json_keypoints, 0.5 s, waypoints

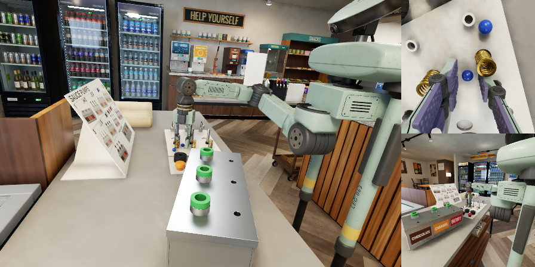R 662 -210 29, 0 0 -100, 98 -20 0, 28. Base. Camera 607 688 397, -2 -94 -34, -100 -1 8
{"arm": {"points": [661.9, -209.9, 149.0, 638.2, -205.1, 29.0, 685.5, -214.5, 29.0]}, "base": [0.0, 0.0, 0.000]}

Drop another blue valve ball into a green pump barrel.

{"arm": {"points": [661.9, -209.9, 149.0, 647.5, -206.9, 29.0, 676.2, -212.6, 29.0]}, "base": [-0.2, -0.3, 0.000]}
